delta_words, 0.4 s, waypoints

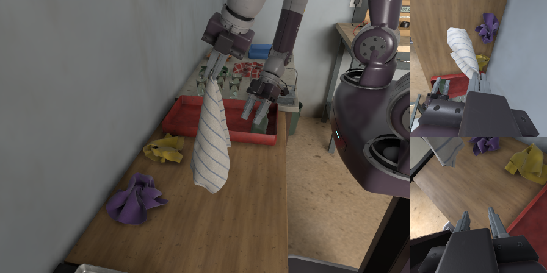R 145 471 830, -42 80 -43, -63 8 77, 44. L 12 241 644, -36 90 24, -89 -41 21, 6. Base. Camera 1419, -1 55 84, 100 2 0

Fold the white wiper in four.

R left 6 down 2 near 2 tipaway 7 cw 9 tipright 12 close 3 L left 1 tipaway 0 open 1 B500500500
